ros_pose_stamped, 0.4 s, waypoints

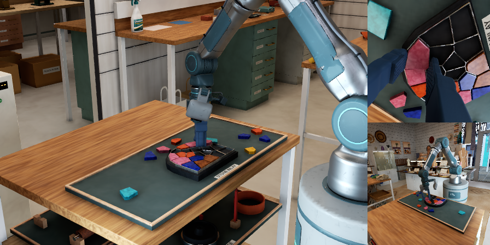R 500 -238 933, -4 14 -99, -36 92 15, 36. Base. Camera 134 1070 1516, 29 -89 -35, -95 -30 -1
pose: {position: {x: 0.4997, y: -0.2383, z: 0.9332}, orientation: {x: 0.184, y: -0.980, z: -0.074, w: 0.006}}
gripper: {position: 0.0357}
base: {forward: 0.0000, left: 0.0000, turn_left: 0.000}

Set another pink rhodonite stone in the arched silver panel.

pose: {position: {x: 0.4993, y: -0.2380, z: 0.9313}, orientation: {x: 0.183, y: -0.981, z: -0.068, w: 0.010}}
gripper: {position: 0.0509}
base: {forward: 0.0001, left: 0.0000, turn_left: 0.000}
